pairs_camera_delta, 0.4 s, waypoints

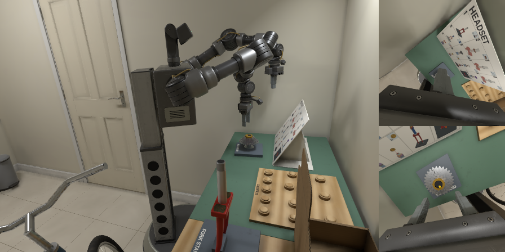R 333 -22 1300, 9 94 34, -52 33 -79, 64. L 509 -240 1345, 9 94 33, 34 28 -90, 0. Base. Camera 1390, -8 -94 -33

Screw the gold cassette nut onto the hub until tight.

R: position x=-36 y=-26 z=-11 rotation rx=-0.2 ry=-0.1 rz=+0.2 | L: position x=+0 y=+0 z=+0 | base forward=+0 left=+0 turn_left=+0.0
